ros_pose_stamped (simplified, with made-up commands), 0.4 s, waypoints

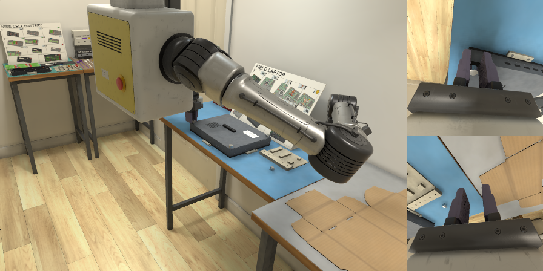R 457 -397 125, 0 0 -100, -41 -91 0, 24. L 368 238 55, 0 -1 -100, 100 2 0, 17. Base. Camera -433 -840 624, 57 70 -44, 79 -62 3
right_pose: {position: {x: 0.4573, y: -0.3975, z: 0.1247}, orientation: {x: -0.978, y: 0.209, z: 0.001, w: 0.001}}
right_gripper: {position: 0.0243}
left_pose: {position: {x: 0.3680, y: 0.2380, z: 0.0551}, orientation: {x: 0.701, y: 0.713, z: -0.005, w: 0.005}}
left_gripper: {position: 0.0174}
base: {forward: 0.0000, left: 0.0000, turn_left: 0.000}

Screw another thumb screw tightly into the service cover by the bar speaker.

right_pose: {position: {x: 0.4568, y: -0.3968, z: 0.1242}, orientation: {x: -0.978, y: 0.209, z: 0.001, w: 0.001}}
left_pose: {position: {x: 0.3661, y: 0.2014, z: 0.0559}, orientation: {x: 0.701, y: 0.713, z: -0.005, w: 0.006}}
base: {forward: 0.0001, left: 0.0000, turn_left: 0.000}
